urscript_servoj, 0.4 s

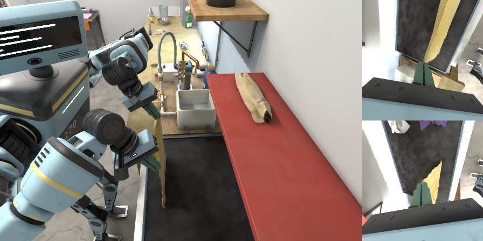R joints 118 58 -76 114 -90 87 -52, 486 -250 249, 45 16 -88, -83 -29 -48, 2. L joints 130 7 -87 98 85 -98 8, 450 -32 252, 49 7 -87, -86 -13 -50, 2. Torso joints 485. Base. Camera 590 -599 746, -6 74 -67, 100 9 0
servoj([2.0657, 1.0087, -1.3225, 1.9909, -1.5779, 1.5251, -0.9069]) # right
rq_move(251) # right
servoj([2.2644, 0.1138, -1.5107, 1.7069, 1.4911, -1.7059, 0.1448]) # left
rq_move(251) # left
set_torso([0.485])
set_base([0.000, 0.000, 0.0000])

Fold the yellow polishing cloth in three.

servoj([2.1053, 0.9764, -1.3205, 1.9375, -1.5525, 1.5614, -0.9174]) # right
rq_move(255) # right
servoj([2.2804, 0.1087, -1.4842, 1.6433, 1.5281, -1.7267, 0.0907]) # left
rq_move(255) # left
set_torso([0.484])
